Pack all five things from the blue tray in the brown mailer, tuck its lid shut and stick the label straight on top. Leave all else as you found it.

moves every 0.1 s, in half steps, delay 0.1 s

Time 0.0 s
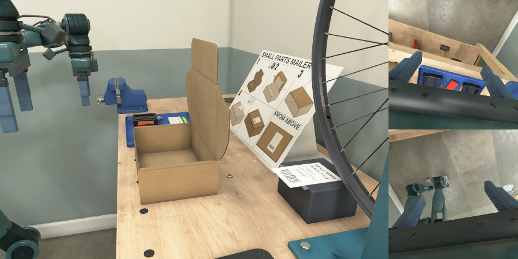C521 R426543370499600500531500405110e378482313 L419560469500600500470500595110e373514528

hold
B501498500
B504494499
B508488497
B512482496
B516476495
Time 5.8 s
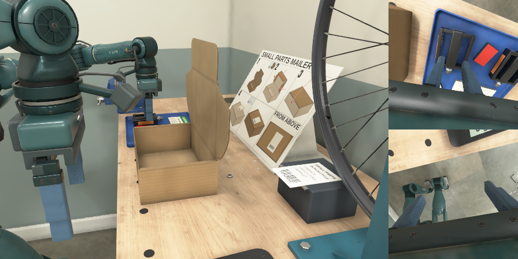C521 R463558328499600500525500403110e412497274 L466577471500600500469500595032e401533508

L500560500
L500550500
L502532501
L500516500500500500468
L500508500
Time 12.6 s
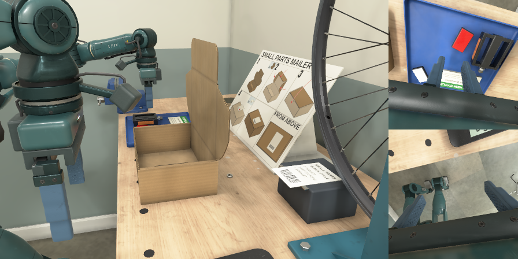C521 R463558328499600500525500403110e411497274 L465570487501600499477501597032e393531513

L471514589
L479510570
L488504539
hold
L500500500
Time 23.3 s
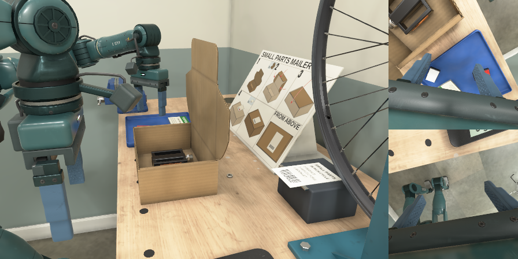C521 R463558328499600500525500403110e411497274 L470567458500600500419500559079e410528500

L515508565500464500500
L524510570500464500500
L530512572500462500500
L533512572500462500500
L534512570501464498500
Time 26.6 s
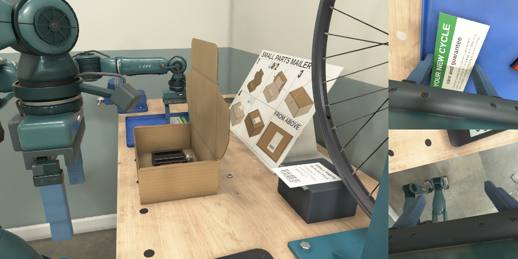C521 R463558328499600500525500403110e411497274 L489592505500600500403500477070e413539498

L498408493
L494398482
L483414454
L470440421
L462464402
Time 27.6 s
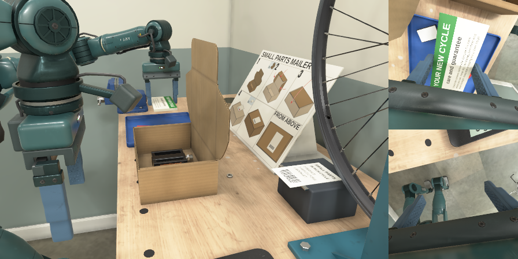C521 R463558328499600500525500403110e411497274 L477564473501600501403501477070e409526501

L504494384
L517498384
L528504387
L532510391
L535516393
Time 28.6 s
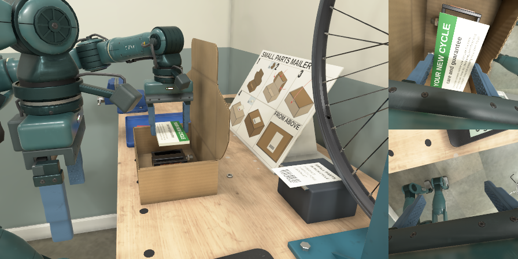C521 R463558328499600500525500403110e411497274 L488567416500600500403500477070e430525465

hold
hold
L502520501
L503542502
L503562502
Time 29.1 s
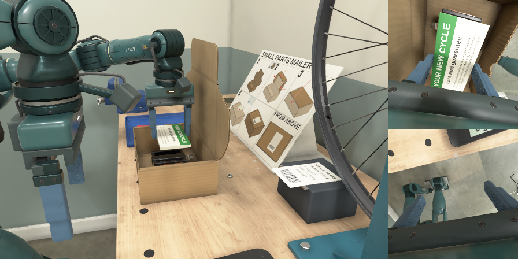C521 R463558328499600500525500403110e411497274 L488570416500600500403500478070e431526464

L503568502
L500562503
L500548503
L500530500
L500516500500500500510
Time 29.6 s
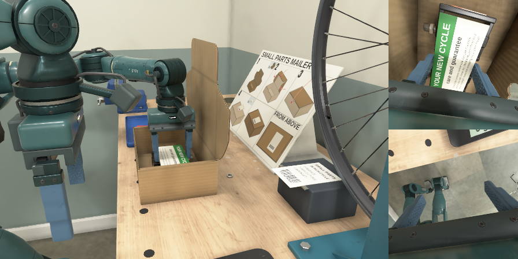C521 R463558328499600500525500403110e411497274 L489585417500600500403500477070e432533466

L500508500
hold
hold
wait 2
L500472500
L499442502500500500494
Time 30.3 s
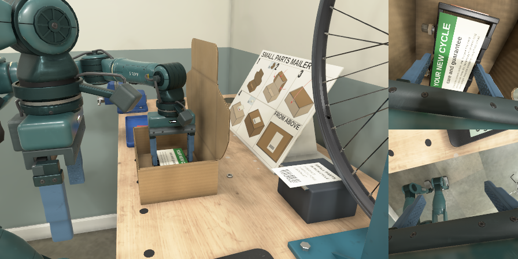C521 R463558328499600500525500403110e411497274 L489587417500600500403500477080e432535466

L495416509500502500500
L489412524500504500494
L478434557500506500496
L465464587500508500500
L458486602499508502500
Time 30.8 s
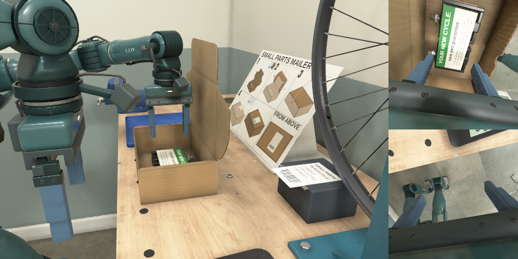C521 R463558328499600500525500403110e411497274 L486568422501600500402501480070e429526470

L457494604499510502500
L457498601502510501500
L457500601502510501500
L457502604502510501500
L457506604499510502500e437504567
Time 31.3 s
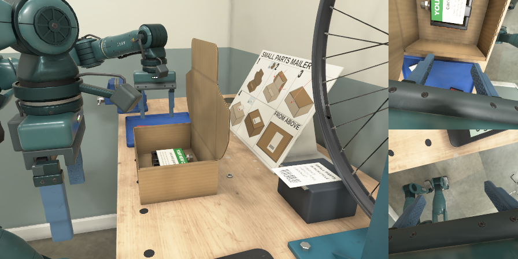C521 R463558328499600500525500403110e411497274 L475566449501600500401501489070e416527494

L458512602499510502500
L459516600500510500500
L459522600502510501500
L459524598502510501500
L463522586502508501500
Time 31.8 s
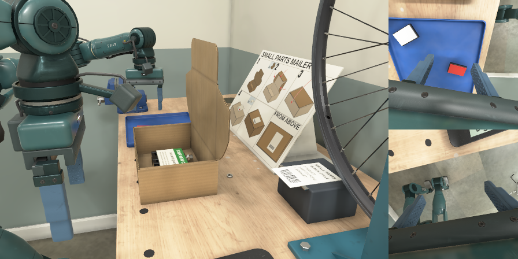C521 R463558328499600500525500403110e411497274 L464570476500600500400500498070e398530510

L471516566500506500500
L483510538
hold
hold
hold
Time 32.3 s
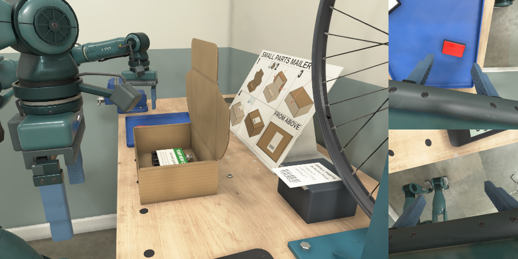C521 R463558328499600500525500403110e411497274 L458573491500600500400500503070e388533516

hold
L500520500
L500542500500502500500
L500560500
L500564500
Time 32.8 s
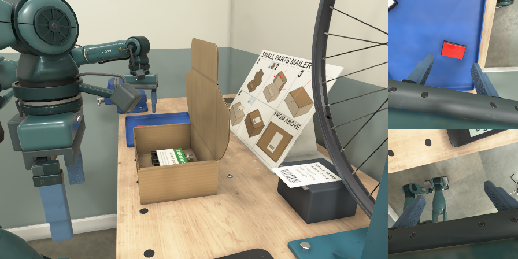C521 R463558328499600500525500403110e411497274 L458578490500600500400500503070e388534516

L500560500
L500550500
L502532501
L500516500500500500494
L500506500
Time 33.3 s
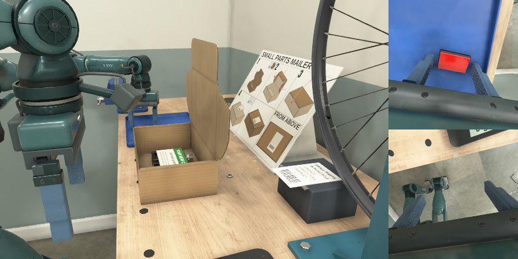C521 R463558328499600500525500403110e411497274 L458591490500600500400500504070e387539517

L500504500500500500494
hold
L500500500500500500494
hold
L500500500500500500494
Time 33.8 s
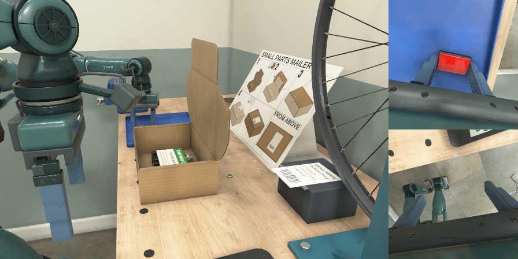C521 R463558328499600500525500403110e411497274 L458592491500600500400500504056e387540517

L500494500
Re502500501 L500472500500500500494e500482500
L500442500
L501416496
L504404485
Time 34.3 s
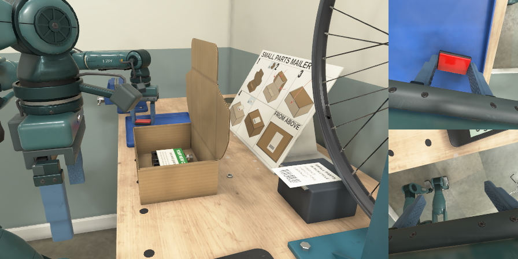C521 R463558328499600500525500403110e412497274 L458584491500600500400500504055e387537517

L518416458500496500500
L530442427500492500500
L537466407502492501500
L541480400500492500500
L542490398500490500500
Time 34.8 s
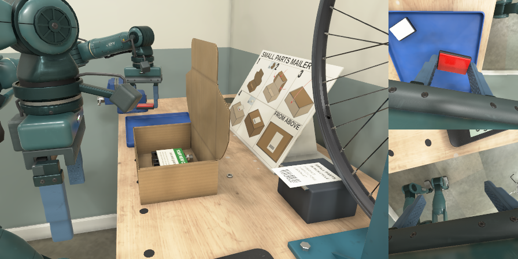C521 R463558328499600500525500403110e412497274 L463568477500600500400500499055e398530510

L540494397500490500500
L540496397500490500500e565486437
L540496397498492499500e560484433
L540500397498492499500e557488428
L542502398498490499500
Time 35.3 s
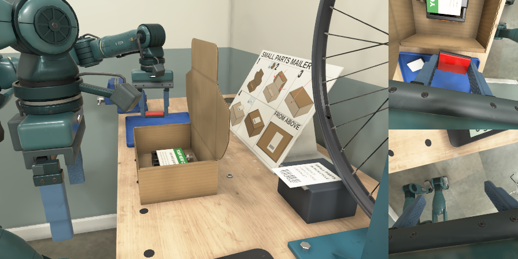C521 R463558328499600500525500403110e412497274 L475566447499600500400499490055e415526495

L542502398500490500500
L540502397501492498500
L540504397500492497500
L539504401500490497500
L535504413498492499500
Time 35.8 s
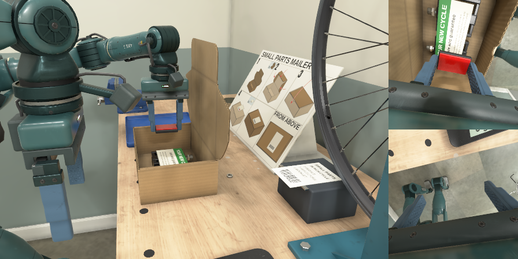C521 R463558328499600500525500403110e412497274 L486567420500600500402500482055e429525471

L529502431500494500500
L517500462
L504500488
hold
hold
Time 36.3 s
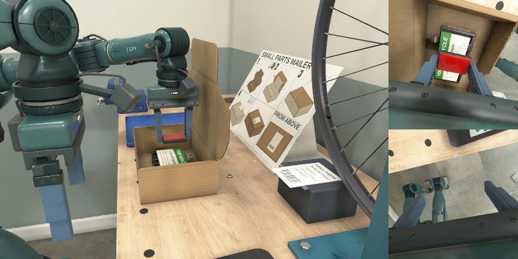C521 R463558328499600500525500403110e411497274 L490567408499600500402500478055e433524454

L500518500
L500538500
L502554501
L502558501
L500554500
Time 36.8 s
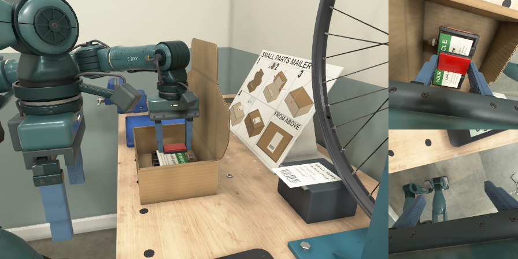C521 R463558328499600500525500403110e411497274 L491576408499600500402500478055e433528456

L500544500
L500528500
L500516500498500499511
hold
L500502500500500500500
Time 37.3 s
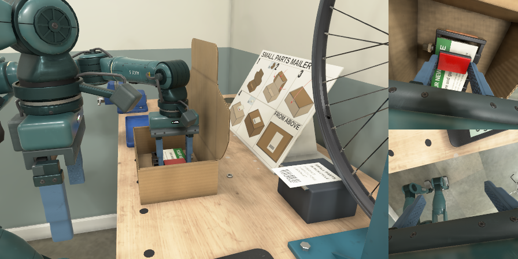C521 R463558328499600500525500403110e411497274 L491584408500600500402500478061e433533457

hold
hold
hold
L500472500
L499444502
L493422515498496499500
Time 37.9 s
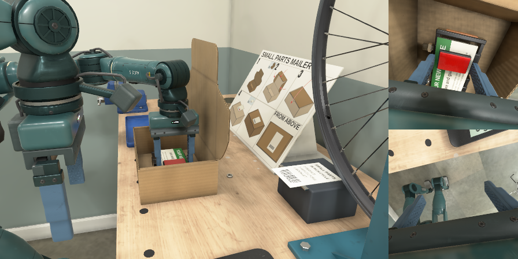C521 R463558328499600500525500403110e411497274 L491583408500600500402500478066e433532457

L487422533494492498500
L479444562488486496500
L472474585485482496500
L466492598484478495500
L466496598482478494500
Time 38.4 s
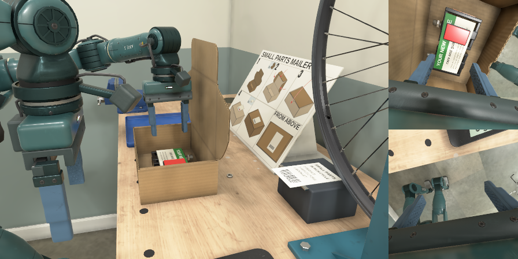C521 R463558328499600500525500403110e411497274 L486567420503600493405501469066e428526472

L468496599482478494500
L471498599484478495500
L475498600485478493500
L482500600483478492500
L505506601485480490500
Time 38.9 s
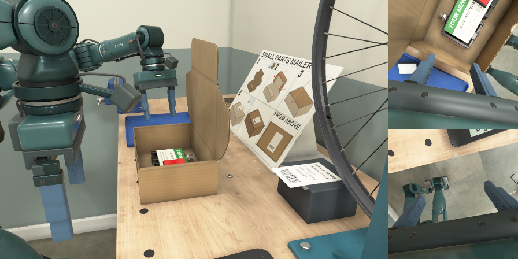C521 R463558328499600500525500403110e411497274 L478566446513597479413501450066e412531500

L529516596488482493500
L557522580491486495500
L576526562495490496500
L574524545497494498500
L561520533498496496500
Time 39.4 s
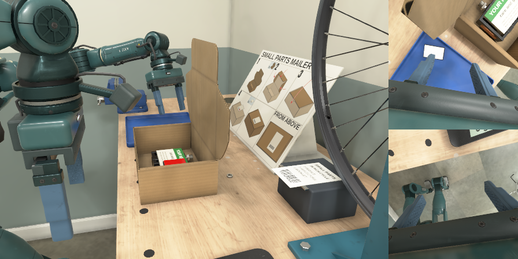C521 R463558328499600500525500403110e411497274 L488570469522593471422500438066e406536505

L536512518500498497500
hold
hold
hold
L500520500500498500504
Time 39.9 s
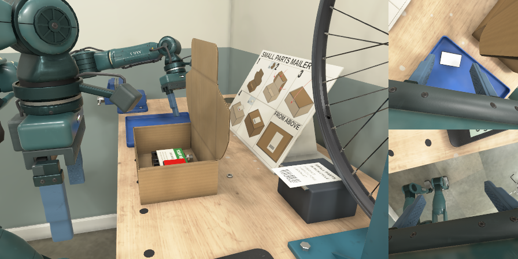C521 R463558328499600500525500403110e411497274 L496573474524593471423500437066e410537501

L502540501
L500560503500498500500e495518506
L500564503500498500500
L499560502500498500500
L500548500
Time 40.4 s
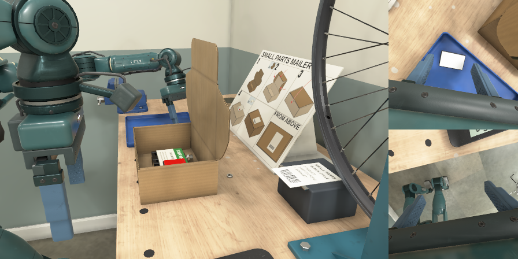C521 R463558328499600500525500403110e412497274 L496582474524593471424500436070e409541502

L500530500
L500514500500500500494
L500506500
L500504500500500500494
hold
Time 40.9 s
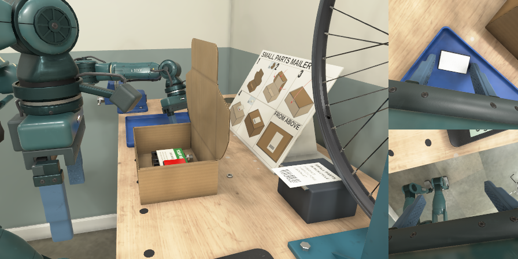C521 R463558328499600500525500403110e412497274 L496591474524593471424500435064e409544502

L500502500500500500494
hold
L500500500500500500494
L500496500
L500472500500500500494
L498440499
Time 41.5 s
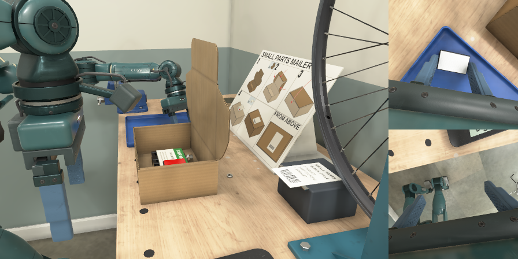C521 R463558328499600500525500403110e412497274 L496591474524593471424500435055e409544502

L494412495
L486400489500502500500
L459414471500506500500
L435442449500510500500
L437466425500518500500
